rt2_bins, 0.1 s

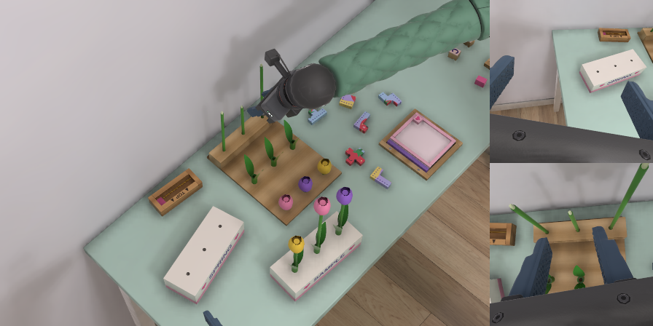R 828 146 1002, 59 19 -79, 32 -95 0, 43. L 461 578 1106, 86 -6 -50, -11 -99 -7, 110. Base. Camera 23 700 2390, 43 -27 -86, -57 -82 -3

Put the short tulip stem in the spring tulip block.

0 131 129 120 128 128 128 156 128 128 128 128 128 128 0 128 128 128
